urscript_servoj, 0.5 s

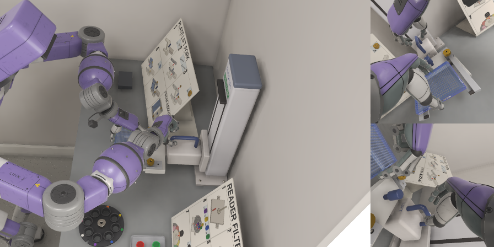R joints 125 32 -100 89 90 -18 -40, 652 27 974, 64 20 -74, 0 97 26, 38, tips 15 21 124, 24 73 125, 6 74 125, -10 40 66. L joints 112 34 -84 123 47 -93 85, 492 44 914, 0 1 -100, -100 0 0, 79, tips 15 -1 125, 24 -95 126, 6 -96 125, -10 -43 56. Torso joints 365. Base. Camera 503 -811 2026, 14 64 -76, 99 -5 14
servoj([2.1789, 0.5661, -1.7501, 1.5602, 1.5662, -0.3114, -0.6921]) # right
rq_move(154) # right
set_thumb([0.015, 0.021, 0.124]) # right
set_index([0.024, 0.073, 0.125]) # right
set_middle([0.006, 0.074, 0.125]) # right
set_ring([-0.010, 0.040, 0.066]) # right
servoj([1.9500, 0.5976, -1.4593, 2.1458, 0.8207, -1.6272, 1.4877]) # left
rq_move(45) # left
set_thumb([0.015, -0.001, 0.125]) # left
set_index([0.024, -0.095, 0.126]) # left
set_middle([0.006, -0.096, 0.125]) # left
set_ring([-0.010, -0.043, 0.056]) # left
set_torso([0.365])
set_base([0.000, 0.000, 0.0000])

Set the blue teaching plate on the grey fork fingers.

servoj([2.1791, 0.5670, -1.7494, 1.5613, 1.5672, -0.3113, -0.6929]) # right
rq_move(155) # right
set_thumb([0.015, 0.020, 0.124]) # right
set_index([0.024, 0.074, 0.125]) # right
set_ring([-0.010, 0.040, 0.065]) # right
servoj([1.9332, 0.5714, -1.4714, 2.1284, 0.7939, -1.6214, 1.4994]) # left
rq_move(84) # left
set_thumb([0.016, -0.040, 0.121]) # left
set_index([0.023, -0.075, 0.126]) # left
set_middle([0.006, -0.077, 0.124]) # left
set_ring([-0.010, -0.042, 0.056]) # left
set_base([0.000, 0.000, 0.0002])
